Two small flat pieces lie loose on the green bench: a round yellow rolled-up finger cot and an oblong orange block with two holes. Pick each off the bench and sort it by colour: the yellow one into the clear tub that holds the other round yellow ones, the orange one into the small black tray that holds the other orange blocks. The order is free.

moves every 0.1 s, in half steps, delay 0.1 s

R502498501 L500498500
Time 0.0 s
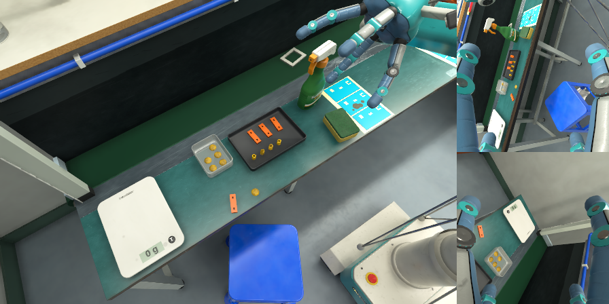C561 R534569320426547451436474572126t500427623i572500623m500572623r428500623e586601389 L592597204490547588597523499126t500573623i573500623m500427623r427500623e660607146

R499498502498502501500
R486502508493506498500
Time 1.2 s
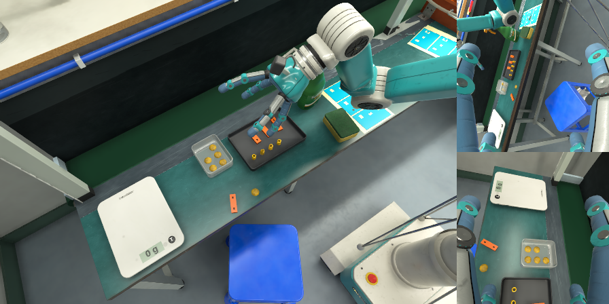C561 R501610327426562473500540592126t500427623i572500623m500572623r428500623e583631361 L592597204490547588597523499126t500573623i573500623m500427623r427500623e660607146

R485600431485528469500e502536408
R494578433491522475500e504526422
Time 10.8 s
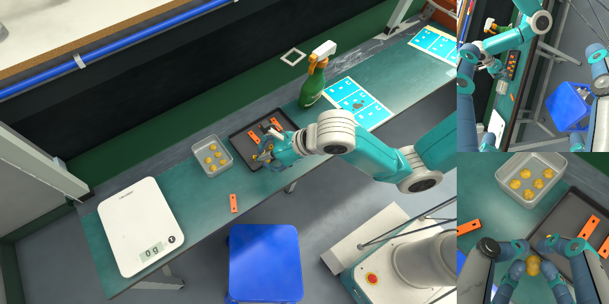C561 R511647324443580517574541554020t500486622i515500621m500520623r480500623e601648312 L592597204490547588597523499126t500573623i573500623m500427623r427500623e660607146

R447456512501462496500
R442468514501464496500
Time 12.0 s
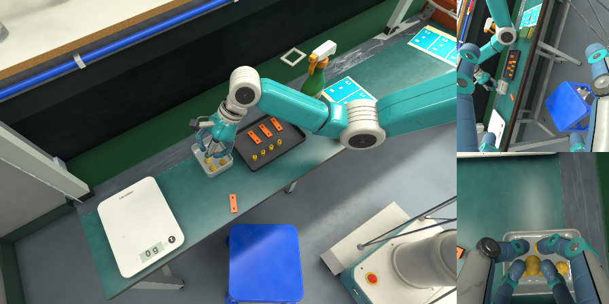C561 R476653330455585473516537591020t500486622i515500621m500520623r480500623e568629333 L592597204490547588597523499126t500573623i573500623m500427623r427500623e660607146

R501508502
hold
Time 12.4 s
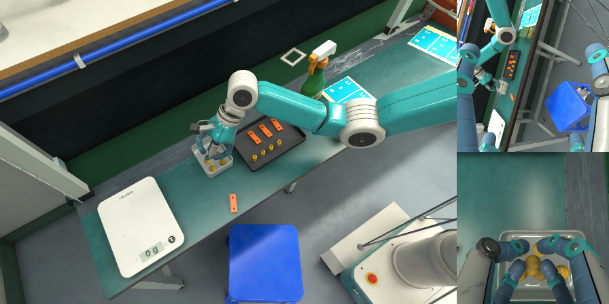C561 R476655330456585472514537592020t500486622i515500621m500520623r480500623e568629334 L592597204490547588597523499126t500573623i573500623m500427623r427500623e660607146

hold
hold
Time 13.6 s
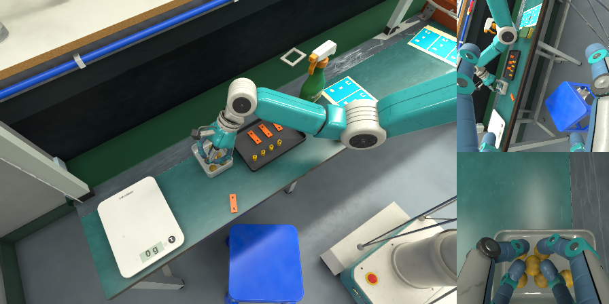C561 R475661330456585472514537592020t500486622i515500621m500520623r480500623e569630333 L592597204490547588597523499126t500573623i573500623m500427623r427500623e660607146

Rt500489501i511500502m500506500r494500500
Rt500491501m500506500r494500500
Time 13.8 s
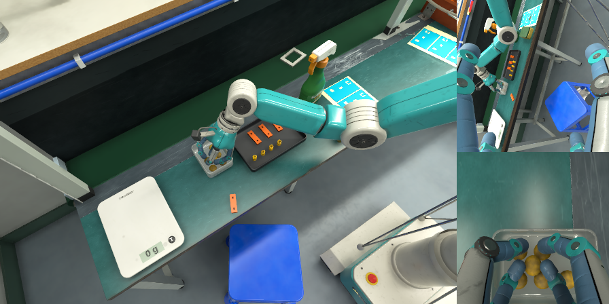C561 R475662330456585472514537592024t500483622i517500621m500521623r479500623e569630333 L592597204490547588597523499126t500573623i573500623m500427623r427500623e660607146

R501496502
hold
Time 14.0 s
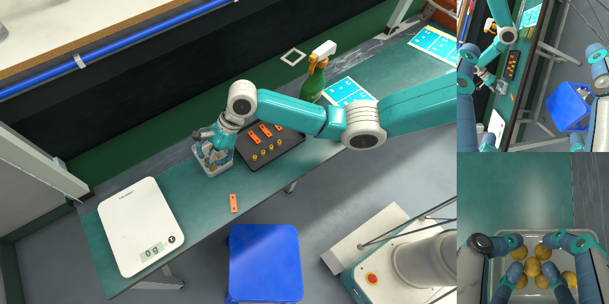C561 R476662329456585472514537592035t500476623i524500623m500524623r476500623e569630333 L592597204490547588597523499126t500573623i573500623m500427623r427500623e660607146

Rt500499500
hold
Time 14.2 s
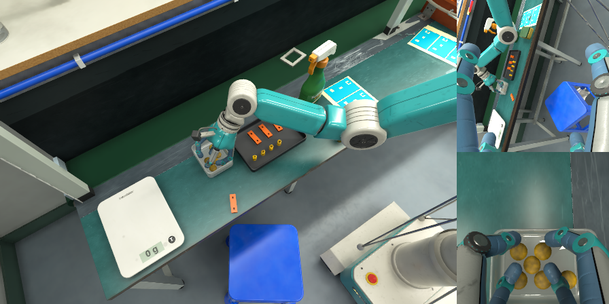C561 R475662330456585472514537592039t500474623i526500623m500526623r473500623e569630333 L592597204490547588597523499126t500573623i573500623m500427623r427500623e660607146

hold
R502472499500496500500t500498500i503500500m500502500r498500500
R505448495500492500500
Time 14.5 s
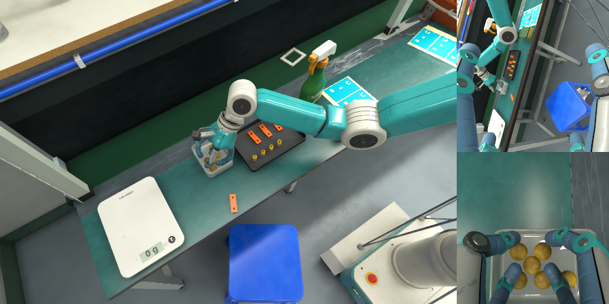C561 R476662330456585472514537592039t500474623i526500623m500527623r473500623e569630333 L592597204490547588597523499126t500573623i573500623m500427623r427500623e660607146

R513450480499480502500i502500500
R524468465495468504500
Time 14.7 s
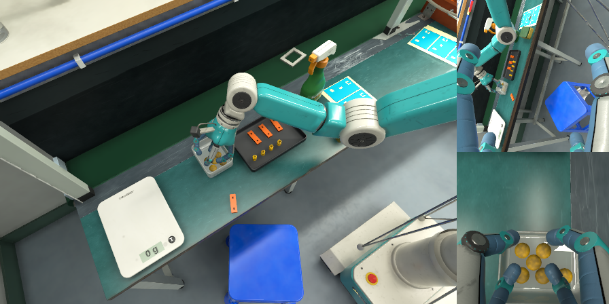C561 R476655328457585470509537592042t500472623i528500623m500528623r472500623e568629334 L592597204490547588597523499126t500573623i573500623m500427623r427500623e660607146

R526484460494464502500
R522490461494462502500
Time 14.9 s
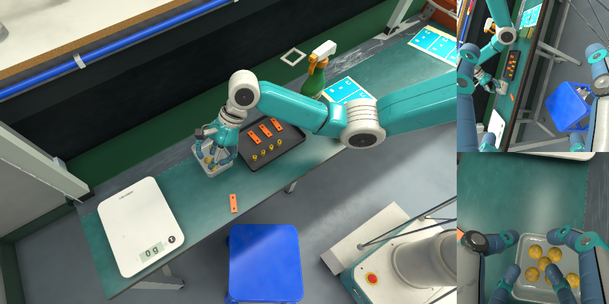C561 R479653324460584463497539592043t500472623i528500623m500528623r472500623e568629334 L592597204490547588597523499126t500573623i573500623m500427623r427500623e660607146

R521494463494462502500
R520496466494462502500
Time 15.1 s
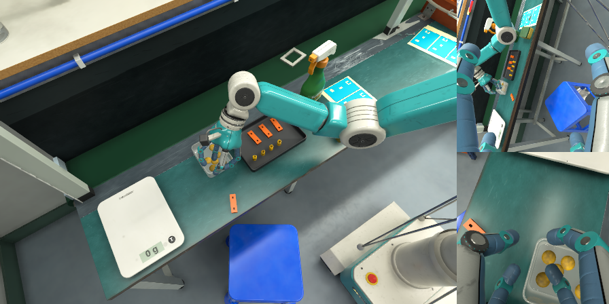C561 R481652319466583456483541590043t500472623i528500623m500528623r471500623e568629333 L592597204490547588597523499126t500573623i573500623m500427623r427500623e660607146

R520498468495464504500
R520500468495464504500
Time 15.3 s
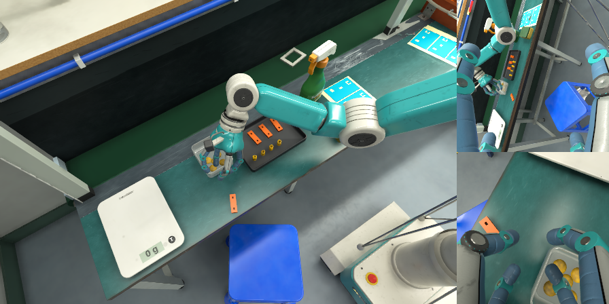C561 R483652315472582450471542586043t500472623i528500623m500528623r471500623e568628333 L592597204490547588597523499126t500573623i573500623m500427623r427500623e660607146

R520504468494462502500
R518504468492462502500
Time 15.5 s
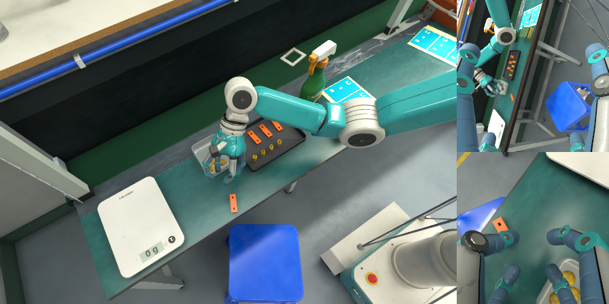C561 R485653312478580445459544580043t500472623i528500623m500528623r471500623e567628333 L592597204490547588597523499126t500573623i573500623m500427623r427500623e660607146

R520508468492464502500
R520510466495464504500
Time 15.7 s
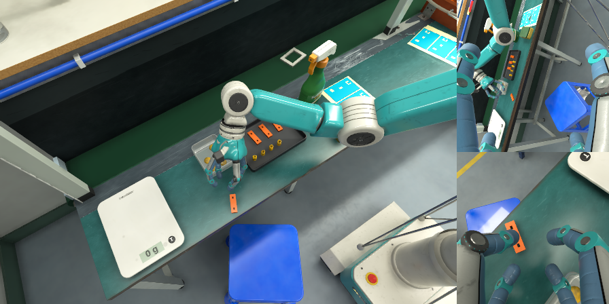C561 R487654308485578440448545572043t500472623i528500623m500528623r471500623e566627333 L592597204490547588597523499126t500573623i573500623m500427623r427500623e660607146

R520516466495462504500
R520524468494464502500
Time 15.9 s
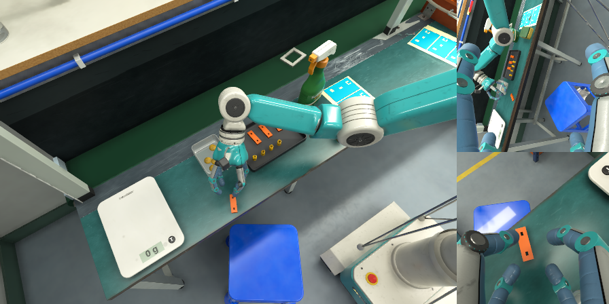C561 R490655304493577437437546563043t500472623i528500623m500528623r471500623e565626332 L592597204490547588597523499126t500573623i573500623m500427623r427500623e660607146

R516530475494468502500
R510530483497474503500
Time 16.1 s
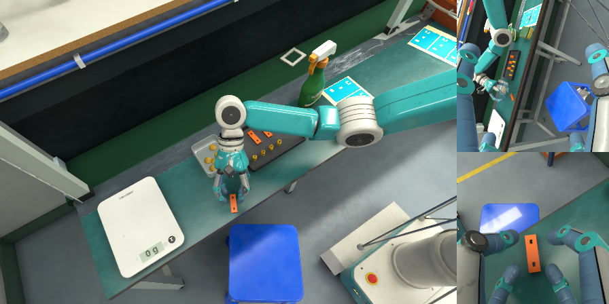C561 R492658300501576435429547553043t500472623i528500623m500528623r471500623e564624332 L592597204490547588597523499126t500573623i573500623m500427623r427500623e660607146

R504518493499486502500
hold
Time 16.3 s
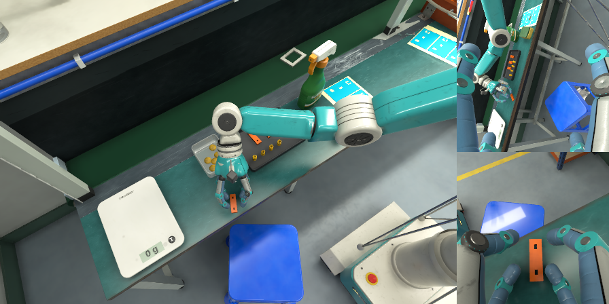C561 R493662299506575434425547546043t500472623i528500623m500528623r471500623e562622331 L592597204490547588597523499126t500573623i573500623m500427623r427500623e660607146

R502498501
hold
